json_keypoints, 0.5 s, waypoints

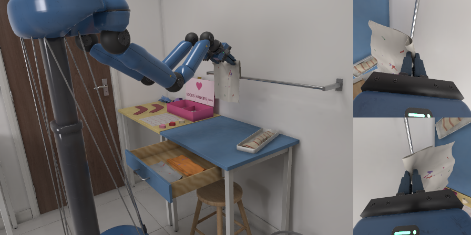R 796 -65 1245, 79 0 -61, -61 0 -79, 9. L 796 73 1245, 79 0 -61, 61 -1 79, 10. Base. Camera -299 -1306 1431, 47 83 -29, 86 -51 -7
{"right": {"points": [701.1, -65.7, 1318.8, 804.9, -65.4, 1256.9, 786.9, -65.4, 1233.7]}, "left": {"points": [701.2, 73.4, 1319.1, 804.9, 73.3, 1257.0, 786.7, 73.4, 1233.7]}, "base": [0.0, 0.0, 0.000]}

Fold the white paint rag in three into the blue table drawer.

{"right": {"points": [665.4, -63.0, 1298.1, 768.8, -62.7, 1235.6, 751.7, -62.7, 1213.5]}, "left": {"points": [664.2, 76.4, 1297.9, 767.5, 76.3, 1235.2, 750.2, 76.4, 1213.0]}, "base": [0.1, -0.3, 0.000]}
